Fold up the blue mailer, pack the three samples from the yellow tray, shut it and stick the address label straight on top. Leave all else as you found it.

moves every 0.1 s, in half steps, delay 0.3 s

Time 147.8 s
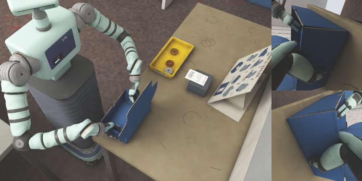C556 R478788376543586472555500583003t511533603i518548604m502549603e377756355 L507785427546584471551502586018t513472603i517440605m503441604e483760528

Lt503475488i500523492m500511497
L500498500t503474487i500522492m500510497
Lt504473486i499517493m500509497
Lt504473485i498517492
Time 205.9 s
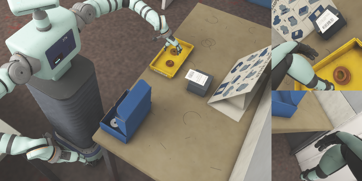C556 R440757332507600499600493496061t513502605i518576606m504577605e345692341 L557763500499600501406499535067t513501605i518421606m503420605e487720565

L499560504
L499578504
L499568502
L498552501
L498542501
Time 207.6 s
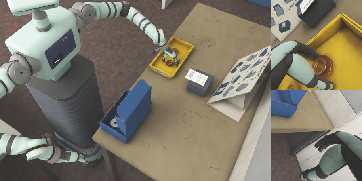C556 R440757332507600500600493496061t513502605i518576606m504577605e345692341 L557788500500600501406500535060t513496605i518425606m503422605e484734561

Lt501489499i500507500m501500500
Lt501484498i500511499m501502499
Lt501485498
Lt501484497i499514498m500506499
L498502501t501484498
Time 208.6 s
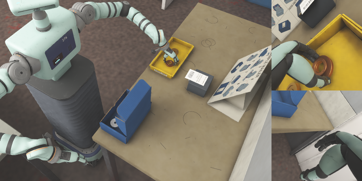C556 R440757332507600500600493496061t513502605i518576606m504577605e345692341 L557788500500600501406500535047t512489604i517429605m503430605e484734561

L493392494500502500500
L475406479500510500500e509458506
L454436457500522500500t501486497i499510498m500507499
L437462440499530502500t499508501i500496501m500503501
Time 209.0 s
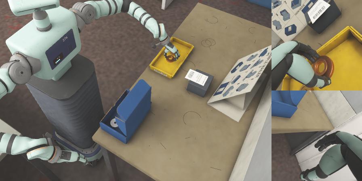C556 R440757332507600499600493496061t513502605i518576606m504577605e345692341 L556775500500600501407499536045t512489605i518431605m503431605e485727564

L444482446499528502500
L470492473
hold
L498498501
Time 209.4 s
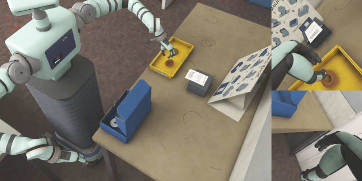C556 R440757332507600499600493496061t513502605i518576606m504577605e345692341 L546763490500600501414499550024t513476603i517441605m503438605e487721565

hold
L506506508t500503500i500497500m500498500
L528536526499500498500
L549562542497500497500t500503500i500497500m500497500
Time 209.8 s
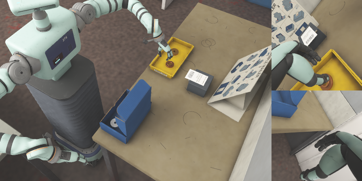C556 R440757332507600499600493496061t513502605i518576606m504577605e345692341 L544762488500600501416499554033t513484604i518438605m503437605e487721564

L552572545495500497500t500503500i500497500m500497500
L543568540i500498500
L522556525
L506542508
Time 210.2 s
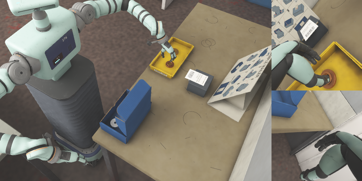C556 R440757332507600500600493496061t513502605i518576606m504577605e345692341 L552772494500600500416501554039t512487604i518435605m503435605e485725564

L499538502
L498532501
L498518499
Lt500498501i500501500m500500501
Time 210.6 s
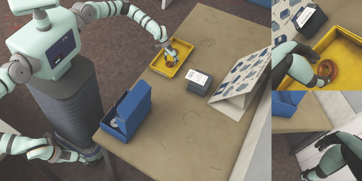C556 R440757332507600499600493496061t513502605i518576606m504577605e345692341 L557784498501600499416502554042t512488604i518433605m503433605e484732563

L498506501500500500500t500499500i500507500m500506501
Li500506500m500505501
Lt501492499i500503499m501501500
Lt501491499i500502499
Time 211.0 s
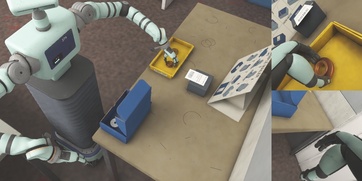C556 R439757332507600499600493496061t513502605i518576606m504577605e345692341 L557787498503600498416503554042t512488605i518434605m503434604e483734562

hold
hold
hold
L498502501
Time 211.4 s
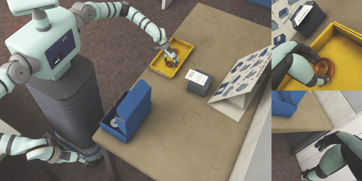C556 R440757331507600500600493496061t513502605i518576606m504577605e345692341 L557787498503600498416503554037t512485604i518436605m504435604e483734562

L499500502
L499500502
Lt501494500i500504500m500501501
Lt501493499
Lt501492499i500506499m500502500
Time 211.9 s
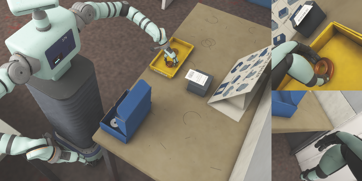C556 R440757332507600500600493496061t513502605i518576606m504577605e345692341 L557787498503600498416503554037t513484604i518435605m504435604e483734562

hold
Lt501490498i499507499
hold
Lt500495500i500503500m500499501
hold
L499498502
hold
L499498502t501495499i500503500
Lt501494499i499503500m499500500
Lt501492498i499504499m500501499
Lt501491498i499505499
Lt501491498
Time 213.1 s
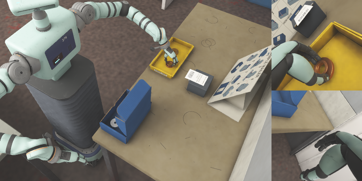C556 R440757332507600499600493496061t513502605i518576606m504577605e345692341 L556787498502600498416503554033t513483605i518437605m504436605e483734562

Lt501487497i500509499m500504500
Lt501486497m500505500
Lt501484496i500510498m500505499
Lt501487497m500505499
Lt501496500i500504500m500502500
L499498502
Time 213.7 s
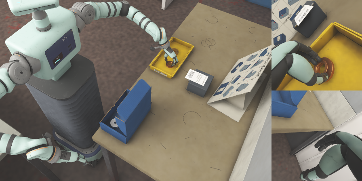C556 R440757332507600499600493496061t513502605i518576606m504577605e345692341 L556786498502600498416503554026t513478604i518440605m504439605e483734562

Lt501495499i500504499m500502500
hold
Lt501493498i499505498m500503499
L498498501t501492498i499506499
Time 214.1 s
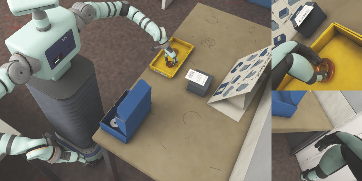C556 R440757332507600500600493496061t513502605i518576606m504577605e345692341 L557786498502600498416503554022t513476604i518443605m504440605e484734562

Lt501491497m500504499
Lt501490497i500508498
Lt501489497
Lt501488497i500509498m500505499
Lt501490497i500507498m500504499
L498502501t501492498i500505499m500503499
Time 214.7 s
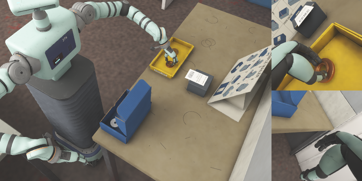C556 R440757332507600499600493496061t513502605i518576606m504577605e345692341 L557786498502600498416503554022t513476603i518443605m504440605e483733562

Lt501494498m500502499
Lt500499500i500501500m500501500
Lt500505501i500497500m500499500
Lt500507501i500496500
Lt500508501
L499500502i500499500m500500501
Lt500509500i500497500m500496500
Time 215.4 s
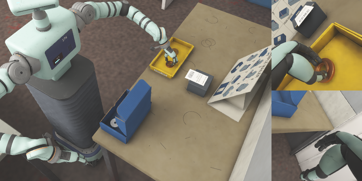C556 R440757332507600499600493496061t513502605i518576606m504577605e345692341 L556786498502600498416503554022t513476604i518442605m504440605e483734562

Lt500505500i500497500m500496500
L498496501t500502500m500496500
Lm500499500
Lt500502500i500497500m500497500
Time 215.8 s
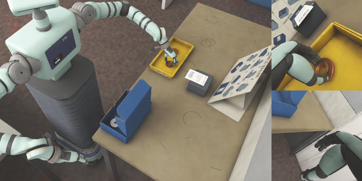C556 R440757332507600499600493496061t513502605i518576606m504577605e345692341 L557786498502600499416503554033t513484604i518439605m504438605e483734562

L498496499t500502500m500498500
hold
hold
L498496501t500503500i500496500m500497500
L498494501
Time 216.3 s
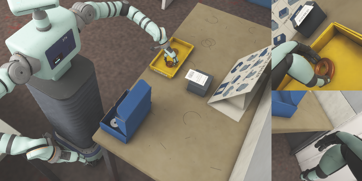C556 R440757332507600499600493496061t513502605i518576606m504577605e345692341 L556786498502600499416503554040t513487604i518435605m504434605e483734562

hold
Lt500501500i499500500m500500501
Lt500504500i500497500m500497500
L499496502m500497500
